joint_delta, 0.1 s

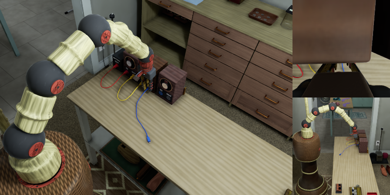R joints -19 40 25 76 1 31 2, 687 231 59, 16 6 -99, 28 -96 -1, 22. Torso joints 316. Base. Camera 88 -568 1127, 39 52 -76, 83 -55 4

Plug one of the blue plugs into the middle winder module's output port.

R494466508531477495554515 B500500500
